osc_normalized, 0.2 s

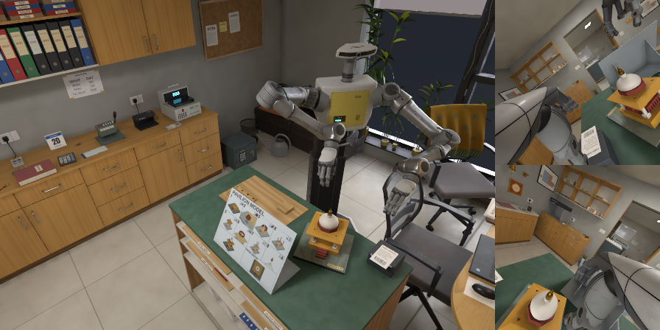R 592 -237 340, 24 -1 -97, 78 -59 20, 64, tips 12 10 134, 26 91 135, 7 91 135, -11 43 71. L 697 29 232, 28 -31 -91, -62 67 -42, 104, tips 9 10 133, 25 -112 135, 6 -113 135, -11 -113 131. Base. Camera 1665 -642 1183, -83 3 -56, 7 100 -5

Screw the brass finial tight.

[-0.035, 0.002, 0.032, -0.001, -0.022, 0.032, -0.24, 0.000, 0.000, 0.000, 0.000, 0.000, 0.000, 0.000, 0.000, 0.000, 0.000, 0.000, 0.000, 0.000, 0.000, 0.000, 0.000, 0.000, 0.000, -1.00, 0.000, 0.000, 0.000, 0.000, 0.000, 0.000, 0.000, 0.000, 0.000, 0.000, 0.000, 0.000, 0.000, 0.000, 0.000]
